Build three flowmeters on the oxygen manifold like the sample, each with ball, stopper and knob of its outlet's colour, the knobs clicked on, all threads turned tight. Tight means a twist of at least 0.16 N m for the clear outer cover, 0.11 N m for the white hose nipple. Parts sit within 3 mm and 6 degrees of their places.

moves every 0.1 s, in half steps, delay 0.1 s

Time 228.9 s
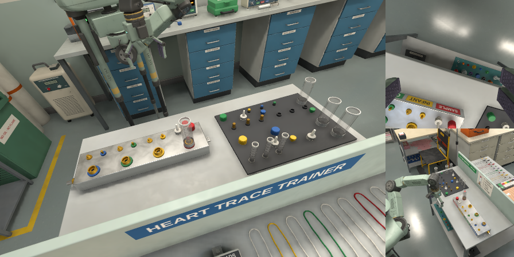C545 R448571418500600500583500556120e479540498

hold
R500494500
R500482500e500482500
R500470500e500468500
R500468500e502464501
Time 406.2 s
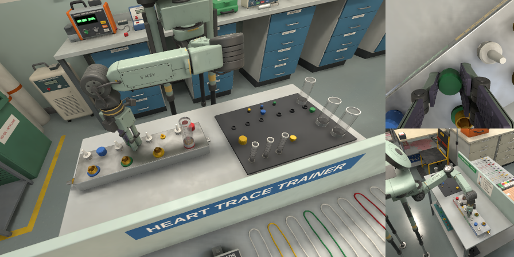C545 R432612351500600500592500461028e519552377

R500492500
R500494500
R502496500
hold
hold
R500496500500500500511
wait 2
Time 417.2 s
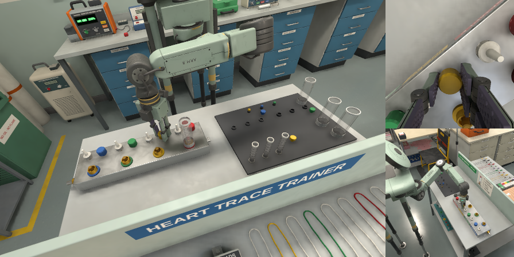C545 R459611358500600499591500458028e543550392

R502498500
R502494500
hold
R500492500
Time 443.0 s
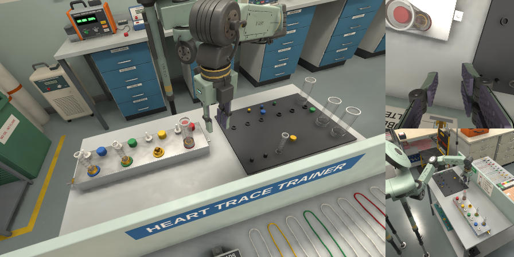C545 R510584337499600500588501547032e558548410

R615520505e530502553
R612520507e524488554
R616520508
R613520505
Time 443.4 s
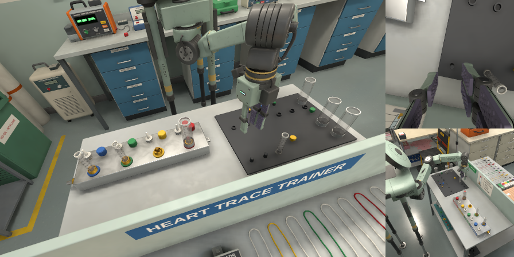C545 R531588338499600500588501547032e565549421

R602526506
R586528505
R558528503
R530522501
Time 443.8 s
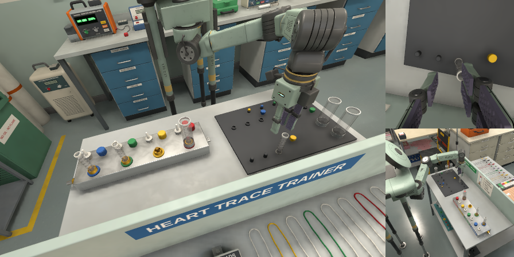C545 R554592340499600500588501547032e569553427

R512514500
R502504500
hold
hold
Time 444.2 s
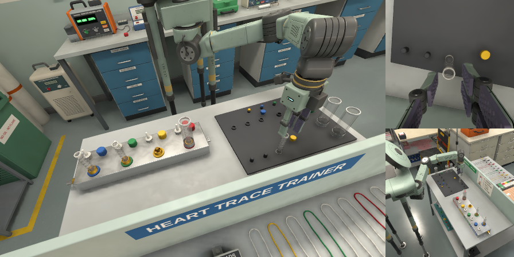C545 R560596340499600500588500547032e570555428

hold
hold
R498522500
R498542498
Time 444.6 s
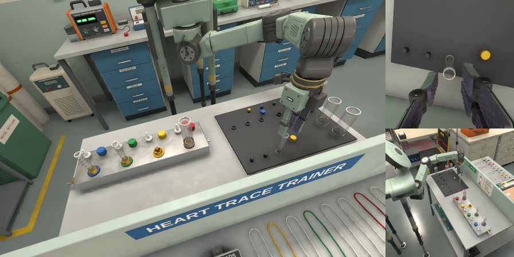C545 R560596340500600500588500547032e570555428

R500550498
R500544500
R500530500
R500518500
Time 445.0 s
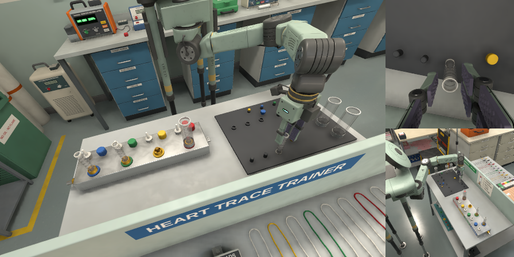C545 R559606340500600500588500547032e572559428

hold
hold
hold
R500500500500500500482
hold
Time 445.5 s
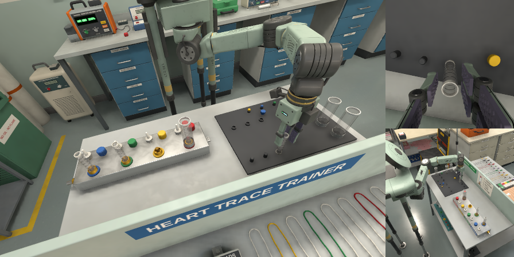C545 R559607340500600500588500547032e572560428

hold
hold
hold
hold
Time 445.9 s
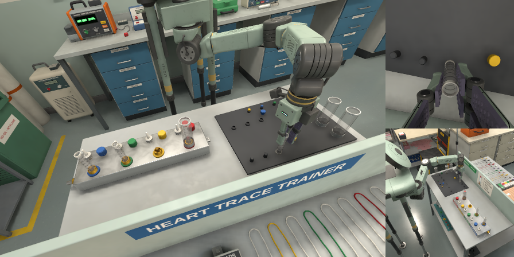C545 R560607340500600500588500547017e572560428

hold
R500500500500500500496
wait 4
R500484500
R498464500
R496438499
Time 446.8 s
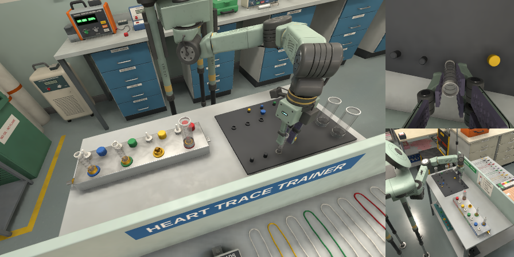C545 R560606340500600500588500547017e572560428

R490418500
R467414501
R443426501
R419444500
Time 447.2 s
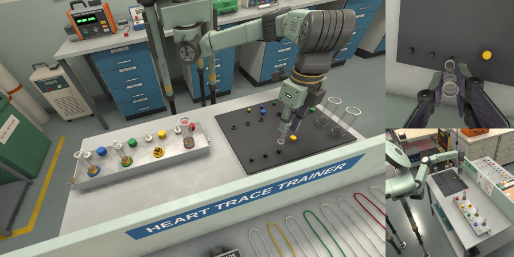C545 R558593340500600500588500547017e569552427

R401456499500500500500
R392462502
R389462501
R393462500
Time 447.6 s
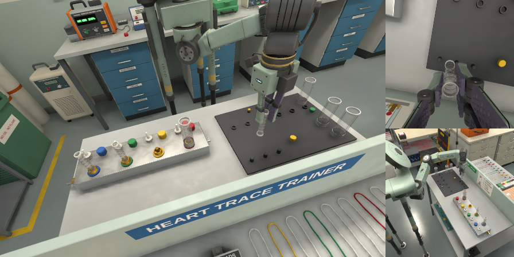C545 R537581340500600500588500547017e565545422

R391462499
R392462502e459464463
R391462501e455462465
R393464500
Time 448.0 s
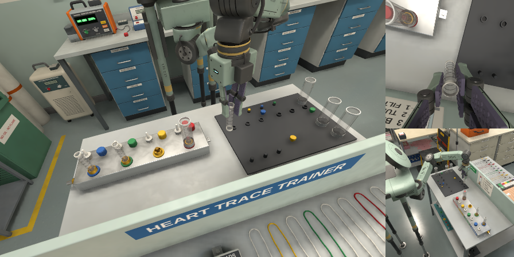C545 R517574340500600500588500547017e557539415

R389464499
R389468501
R391478501e447490451
R395500500e452510444
